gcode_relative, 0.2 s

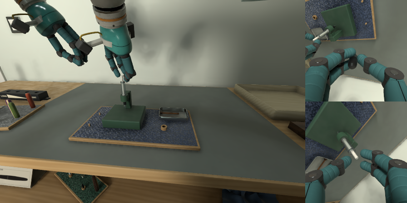R 568 152 967, 51 11 -85, 56 71 43, 14, tips 0 -16 145, 12 15 147, -12 14 146. L 583 297 1003, 21 -40 -89, 26 90 -35, 2, tips 0 9 145, 12 -9 146, -12 -10 147. Base. Head 8 25. Camera 199 13 1057, 90 13 -42, 14 -99 0

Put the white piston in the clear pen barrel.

T1 G91 G1 X0.0 Y0.0 Z7.8 A0.0 B0.0 C0.0 S13.9
T2 G91 G1 X0.0 Y0.0 Z0.0 A0.0 B0.0 C0.0 S0.0
